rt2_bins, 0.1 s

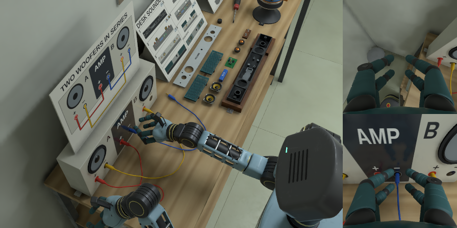R 634 -235 94, 91 4 -40, 4 -100 0, 22, tips 19 -19 131, 19 19 131, -19 19 131, -19 -20 131. L 533 154 197, 61 28 -74, 42 -91 0, 22, tips 19 19 131, 19 -20 131, -19 -19 131, -19 19 131. Base. Camera 142 387 1266, 29 -50 -81, -87 -49 -1

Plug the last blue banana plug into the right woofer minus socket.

0 127 111 130 128 128 124 206 128 128 128 128 128 128 128 128 128 128 128 128 128 128 128 128 128 128 205 128 128 128 128 128 128 128 128 128 128 128 128 128 128 128
